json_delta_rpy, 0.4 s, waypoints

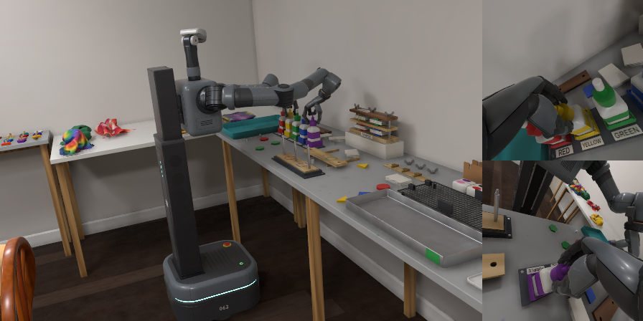R 610 -116 133, 0 1 -100, -71 71 0, 34, tips 17 21 124, 26 72 125, 6 72 125, -13 40 66. L 610 148 132, 0 -1 -100, -99 -17 0, 34, tips 17 -21 124, 26 -72 125, 6 -71 125, -13 -40 66. Base. Camera -482 -2172 669, 30 91 -29, 93 -34 -10

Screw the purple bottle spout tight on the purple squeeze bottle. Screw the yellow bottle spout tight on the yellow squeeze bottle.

{"right": {"position": {"x": -0.9, "y": -0.7, "z": -0.9}, "rotation": {"roll": -0.5, "pitch": -0.1, "yaw": -23.2}, "grip": 0.16, "thumb": {"thumb_x": -0.1, "thumb_y": 3.9, "thumb_z": -0.8}, "index": {"index_x": -0.2, "index_y": -2.8, "index_z": -0.8}, "middle": {"middle_x": 0.0, "middle_y": -3.1, "middle_z": -0.8}, "ring": {"ring_x": -0.1, "ring_y": 0.0, "ring_z": 0.1}}, "left": {"position": {"x": -1.8, "y": -0.5, "z": -0.4}, "rotation": {"roll": 0.3, "pitch": 0.3, "yaw": -23.3}, "grip": 0.16, "thumb": {"thumb_x": 0.0, "thumb_y": -3.9, "thumb_z": -0.8}, "index": {"index_x": -0.3, "index_y": 5.4, "index_z": -1.0}, "middle": {"middle_x": 0.0, "middle_y": 4.2, "middle_z": -0.9}, "ring": {"ring_x": -0.2, "ring_y": -0.1, "ring_z": -0.8}}}
